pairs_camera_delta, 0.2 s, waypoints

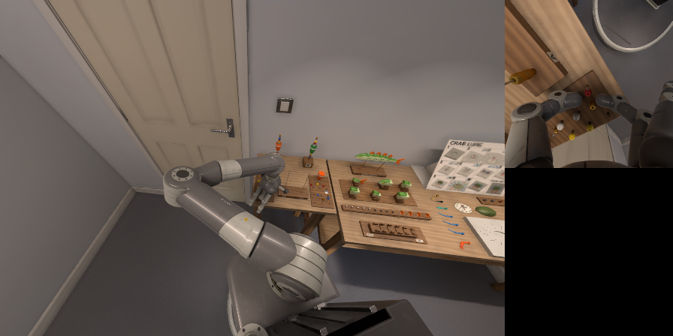R 97 155 963, 0 64 77, -70 55 -45, 22, tips 0 -24 158, 30 125 157, 0 22 160, -30 125 157. Camera 869, 0 -64 -77

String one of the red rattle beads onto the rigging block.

position x=+0 y=+4 z=+5 rotation rx=+0.1 ry=+0.0 rz=+0.0 grip=-1 thumb thumb_x=+0 thumb_y=-1 thumb_z=+0 index index_x=+0 index_y=-1 index_z=+0 middle middle_x=+0 middle_y=+0 middle_z=+0 ring ring_x=+0 ring_y=+0 ring_z=+0
